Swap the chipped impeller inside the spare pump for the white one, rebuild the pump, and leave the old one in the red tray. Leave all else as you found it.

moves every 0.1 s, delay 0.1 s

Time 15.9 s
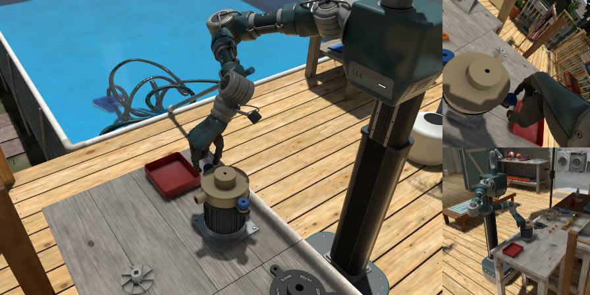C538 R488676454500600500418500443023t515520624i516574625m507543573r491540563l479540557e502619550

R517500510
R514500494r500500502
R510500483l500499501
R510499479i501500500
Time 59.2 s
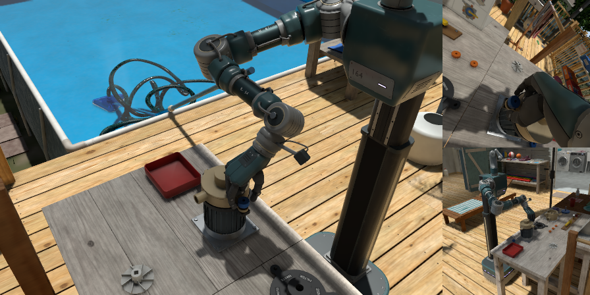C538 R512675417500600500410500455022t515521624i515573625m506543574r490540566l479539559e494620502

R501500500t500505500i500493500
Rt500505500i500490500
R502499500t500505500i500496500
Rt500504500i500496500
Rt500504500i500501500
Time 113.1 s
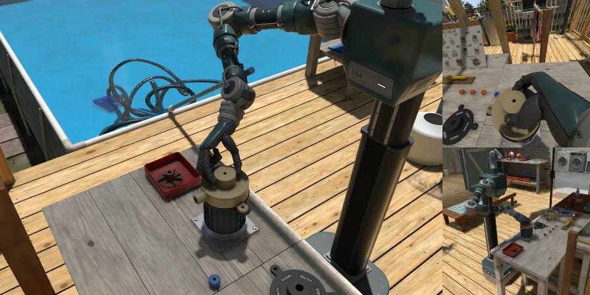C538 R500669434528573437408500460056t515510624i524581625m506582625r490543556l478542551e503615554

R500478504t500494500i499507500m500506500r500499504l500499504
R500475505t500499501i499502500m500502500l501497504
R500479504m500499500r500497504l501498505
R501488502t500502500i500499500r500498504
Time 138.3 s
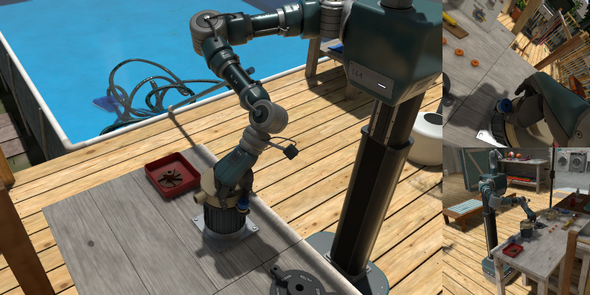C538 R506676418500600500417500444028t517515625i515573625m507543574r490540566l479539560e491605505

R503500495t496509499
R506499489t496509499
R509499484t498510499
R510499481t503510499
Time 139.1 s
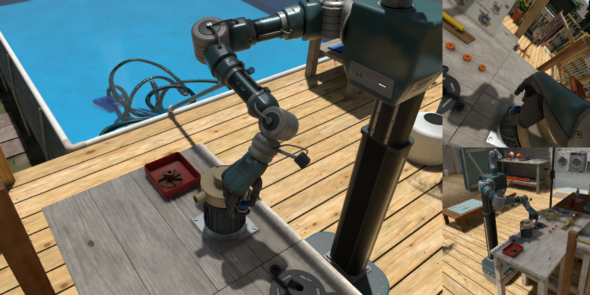C538 R511676410500600500417500444022t513522624i515573625m507543574r490540566l479539560e492607495

R526499525t501496501
R507500521t498493501
R492500515t498494500
R487500514t499496500
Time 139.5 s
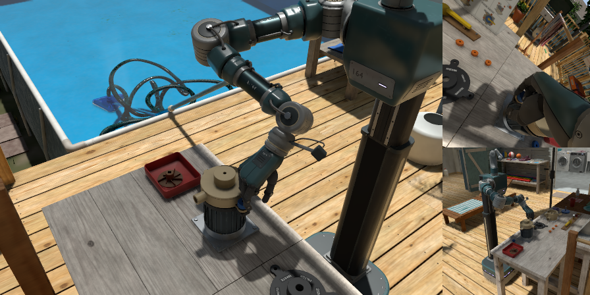C538 R520675418500600499418499443019t516524624i515573625m507543574r490540566l479539560e492607497

R482501517i498500500
R478501517i496500500
R468501506i494499499e498493511
R463502492i493491499e499493499
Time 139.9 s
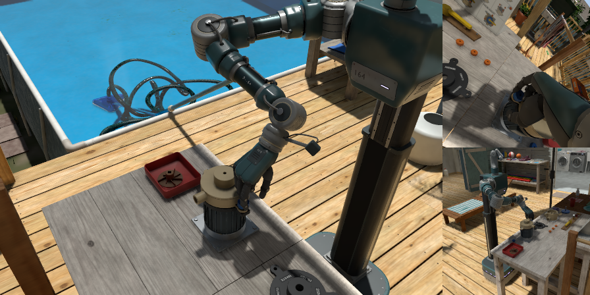C538 R517675420500600499419499441027t515520624i521581626m507543574r490540566l479539560e491606504

R481499480i498494499
R498499480i499498500
R509500482t497504500i501500500
R511499481t501506500
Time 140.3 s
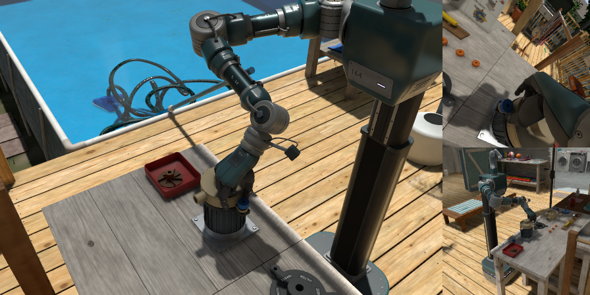C538 R507676417500600500417500444027t513516624i514573625m507543574r490540566l479539560e491605503

R511499481t506509500
R513500484t507512500
R525500501t506512499e502502491
R536500520t501503500e501503499
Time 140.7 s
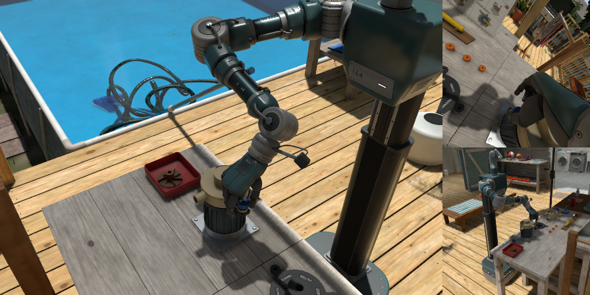C538 R511676410500600500417500443022t515521625i515573625m507543574r490540566l479539560e492606495

R526499525t499497500e499501507
R507500520
R491500514
R487500513
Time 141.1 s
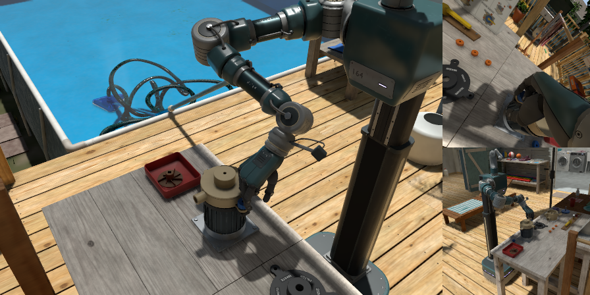C538 R520676418500600499417499444021t515522624i515573625m507543574r490540566l479539560e492607497

R483500517
R478501517i497502500
R467501505i495502500
R457501492i493503500e499493500
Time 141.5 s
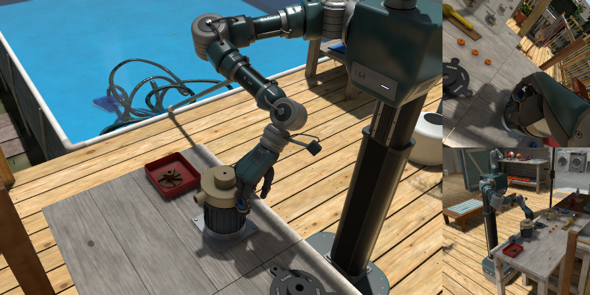C538 R518675419501600498420500440021t515521624i521571626m507543574r490540566l479539560e491606503

R462501489i491508500
R520500506498497498500 B500500502
R536498508i499500500
Ri501499500
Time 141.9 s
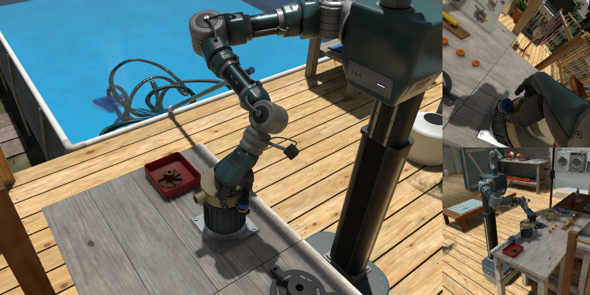C538 R509676419501600499419500442025t516518625i514575625m507543574r490540566l479539560e491605505

Ri502493500
Ri503490499
Ri503489499
Ri502488499
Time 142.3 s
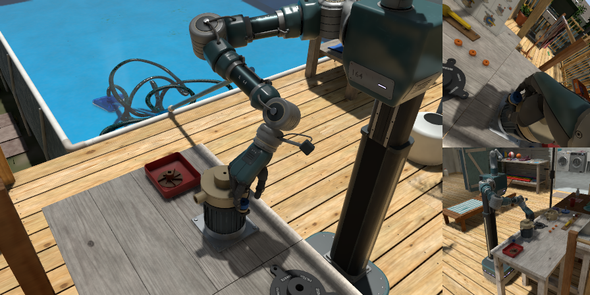C538 R515675419501600498420500440026t515520624i514580626m507543574r490540566l479539560e491606504

Ri502488498
Ri501487498
Ri501486498
Ri501485498
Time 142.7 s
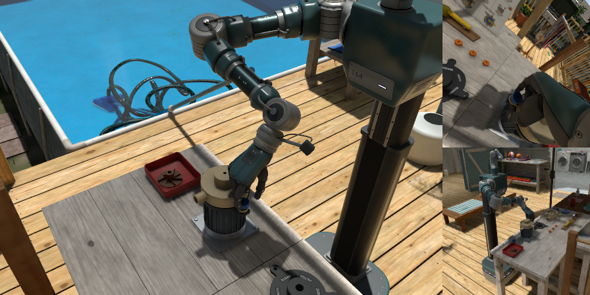C538 R515676419501600498420500440025t515520624i515579626m507543574r490540566l479539560e491606503

R504500501501500499500i501484498
R502501499502502500500
R499501496502504500500i501483497
R498502495502504500500i501484497
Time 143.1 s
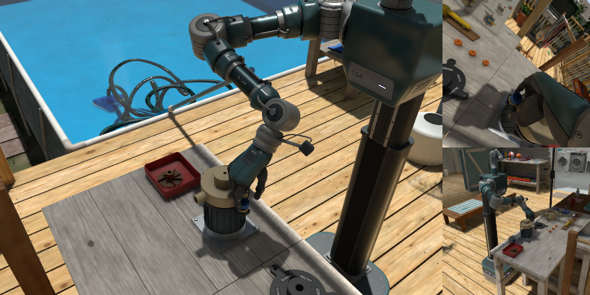C538 R515676418501600499420500440024t515520624i515576626m507543574r490540566l479539560e491606503

R497502495
R499501497i501489498
Ri501492499
Ri501495499
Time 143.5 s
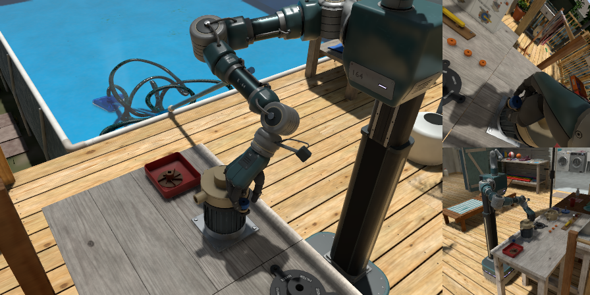C538 R513676417501600500417501444019t515521624i515567624m507543574r490540566l479539560e492606501

Ri501497500
Rt500498500i500499500
R501500501t500497500i500502500
R500500502t499500500i499500500
Rt500501500i499501500
R501500501500494501500i499501500
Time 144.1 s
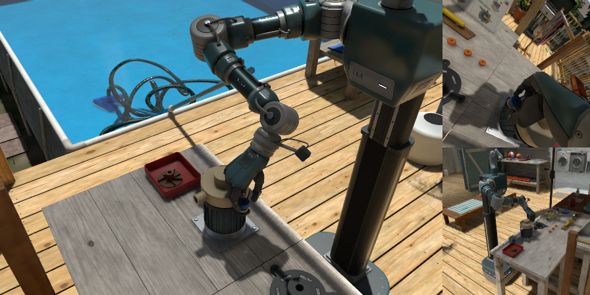C538 R512676417501600500418501443022t515519624i516569625m507543574r490540566l479539560e491606501

R501500500500475500500i500502500e497489520
R501499500500460500500t500504500i500501500
R500497500499469500500t500510500i500501500
Rt500504500i500497500
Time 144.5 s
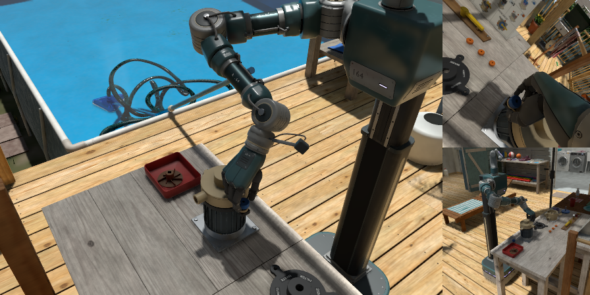C538 R512676418501600501438502422021t515521624i515570625m507543574r490540566l479539560e490603508

Rt501514496i502484496m500500498r500500498l500501498
R502500499t500503500i500497500m499500500r499500500l501500500
Rt500498501i500502501m500500501r500500501
R502500500500505500500t501512497i501489497m500500499r500500499l500500499
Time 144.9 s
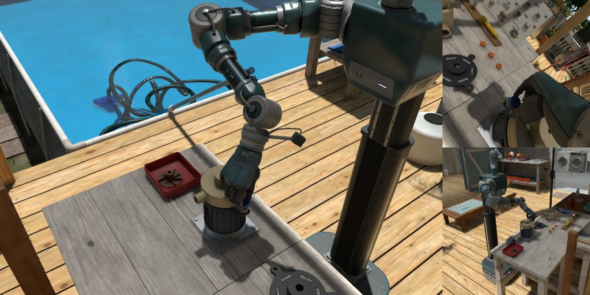C538 R512676417501600501447501415011t515529624i516566624m506543573r490540565l479539559e490602510

R502501500500524500500t503525491i504474491m500500497r500500497l500500497e502508482
R502501500501545500500t504532486i505467486
R502500500501556500500m500500497r500500497l501501497e508520455
R502500500501553501500t505532486i504467485m500500497r500500497
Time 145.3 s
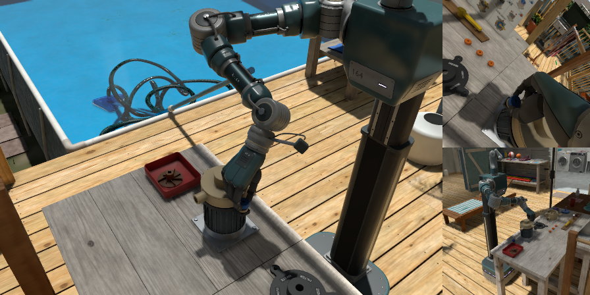C538 R512676417502600500424501436008t514531623i517566625m506543571r490540563l479539557e491605504

R502500501501534501500t507532486m500500497l501501498
Rm500500497r500500497l500500498
Rt509532486m500500497l500500498
hold
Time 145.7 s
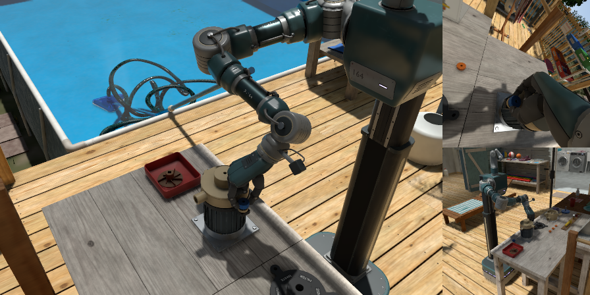C538 R512676417501600499402501480008t512532623i517565625m506543567r490540560l479540554e494611492

R502500501t505523491i502476491r500500499l500500499
R502499501t500507498i500493498m500500501r500500501l500500501
Rt498500500i501500500
R502500501500500500500t498499500i502501500
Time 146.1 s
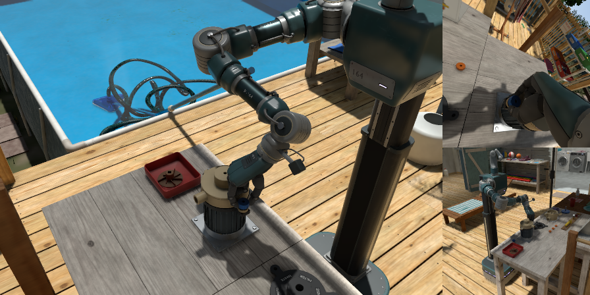C538 R512676417501600500402501480009t515531624i515566625m506543566r490540559l478540553e494611492

R501497501t498498500i501501500
R501486502t499498500i501501500
R499473507500498500500t500492500i500505500m500500502r500500501l501500501e495481509
R496464519500495500500t501492500i499507500m500500505r500500503l500500502
